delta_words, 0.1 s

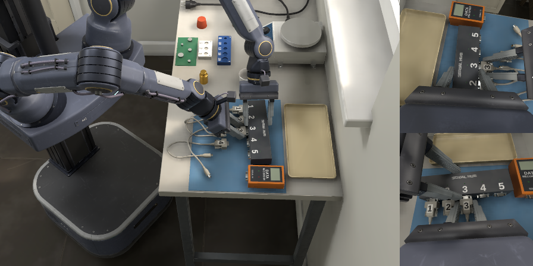R 79 1166 861, 64 77 0, 1 0 -100, 30. L 135 1152 883, 0 82 -57, -100 -1 -1, 60. Base. Camera 1189, -3 81 59, 100 3 0

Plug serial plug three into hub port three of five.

R left 2 up 1 away 1 tipaway 0 open 14 L right 2 down 1 away 1 tipright 1 close 10 B500500500
